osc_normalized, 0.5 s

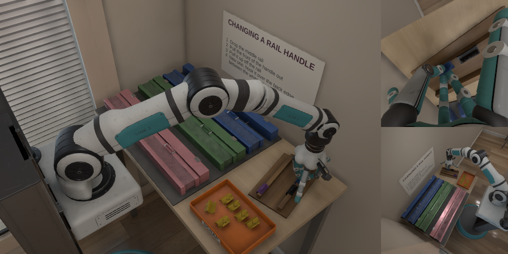R 695 -256 -2, -2 5 -100, -24 97 5, 3, tips 0 -11 147, 113 -37 129, 5 5 150, -8 7 149, -113 -37 129. Base. Camera -37 -654 942, 41 60 -68, 81 -58 -3

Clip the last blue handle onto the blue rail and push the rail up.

[-0.001, 0.014, 0.037, 0.000, 0.000, 0.000, 1.00, 0.000, 0.088, -0.055, -0.056, 0.017, 0.048, -0.034, -0.050, -0.068, 0.032, -0.033, -0.061, 0.055, 0.021, 0.051, 0.000, 0.000, 0.000]
